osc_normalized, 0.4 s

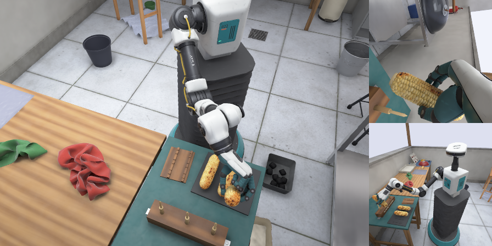R 698 -242 233, 57 -38 -73, 59 81 4, 41, tips 15 18 124, 24 74 125, 6 74 125, -10 43 56, -22 41 51. Base. Camera 949 -483 989, -58 20 -79, 32 95 0

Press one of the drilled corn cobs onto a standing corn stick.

[0.199, -0.294, 0.123, -0.421, -0.545, 0.063, 0.46, 0.000, 0.000, 0.000, 0.000, 0.000, 0.000, 0.000, 0.000, 0.000, 0.000, 0.000, 0.000, 0.000, 0.000, 0.000, 0.000, 0.000, 0.000]
